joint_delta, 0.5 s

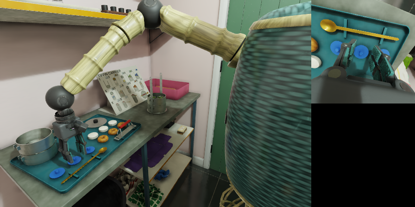R joints 117 -2 47 89 -53 -52 74, 722 175 58, -1 0 -100, 12 99 0, 45. Torso joints 609. Base. Camera 193 504 471, 42 -83 -37, -90 -44 -3

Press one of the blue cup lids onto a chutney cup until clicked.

R491494490497497512501500 B500500500
